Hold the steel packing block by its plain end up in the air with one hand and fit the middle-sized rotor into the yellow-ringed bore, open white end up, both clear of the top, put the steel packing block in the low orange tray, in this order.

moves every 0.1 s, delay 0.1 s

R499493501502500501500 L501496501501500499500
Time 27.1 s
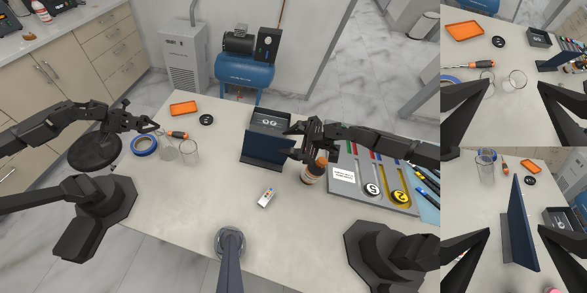C554 R551622341442572539535478591066 L444610349555572543580470448066

R500489501502500502500 L501497501500499499500
R500484500503500503500 L502499502498498499500
R500479500 L502500503494493497500
R500474499504500503500 L503499504488486493470
R499466498504499502500 L505497506480475487500
R498459496505497501500 L507494509472464482500
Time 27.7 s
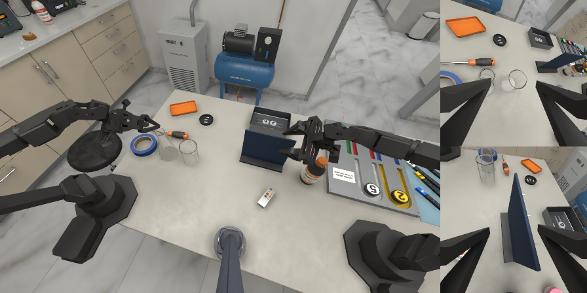C554 R551621341442572539535479591066 L444611349554573542583462458053

R494461492505492497500 L510492513466456479500
R491468487504486493500 L513491516462451477500
R485480480503479487500 L516490520460448478500
R481494472501473482486 L518490523460446479500
R478510465500469477500 L519492526460445480500
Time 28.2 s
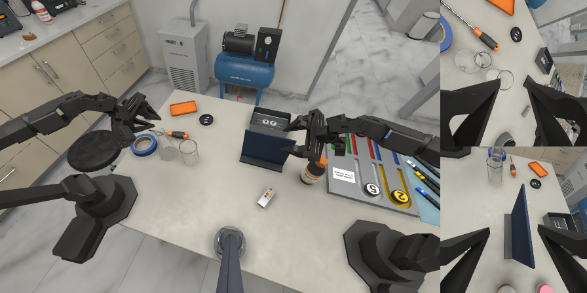C554 R549614337444576533522475594066 L447610353551577539573438527036

R477523460499466474500 L519494529461444482500
R479529456499465473500 L520496531462443483500
R480533455498464473500 L521498533463443484500
R483536456498464474500 L522501535464442486500
R486538458499464475500 L522505537465441487500
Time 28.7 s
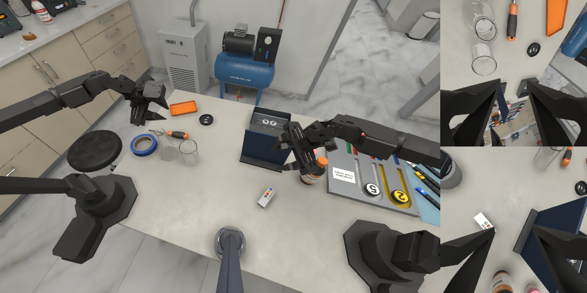C554 R543624322464593511471478593052 L454610363544584531507462592036

R490540463500467477500 L522508538466439488500
R493541468500470480500 L522512539467439489500
R496540477500476485500 L521515540469438491500
R497536484500483490500 L520518541470438492500
R498531490500489495500 L519520540471437493500
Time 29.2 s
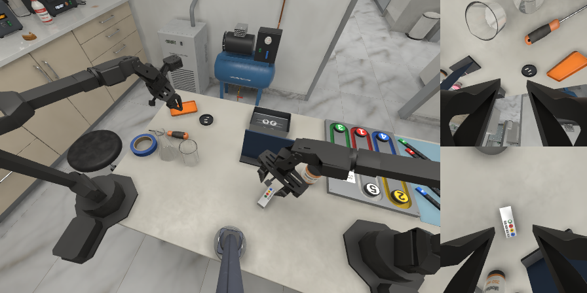C554 R539642307493600499428496570052 L463615378534592521424514563036

R498527492499494498500 L519522539472436494500
R498521495 L519525537473435495500
R499515496499499500500 L518528536474435496500
R499510498 L517531535476434497500
L514531534477434498500
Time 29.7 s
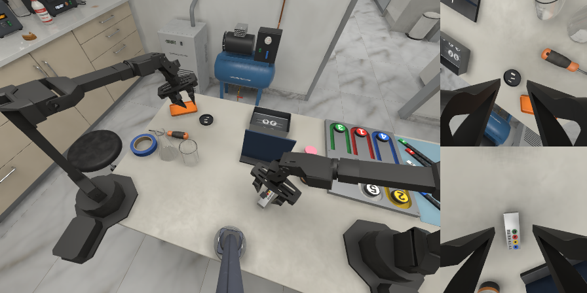C554 R539651305497600498424499565052 L469626392525596511408528471036

L513531531479433499500
R500501499 L512530528480433499500
R500500499 L512529526483436499500
L512527525486441499500
L513525522490453499500
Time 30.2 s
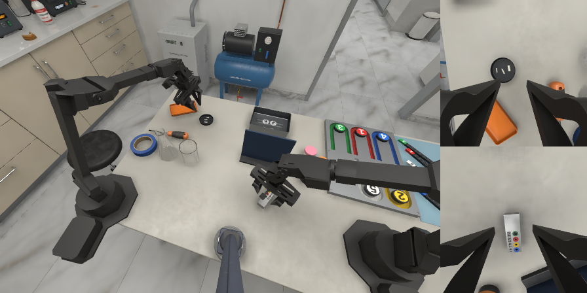C554 R539652305497600497424499565052 L474640403520598503471509405036

L515523519494467499500
L514519517497480498500
L513515515
L511509511
L509503509
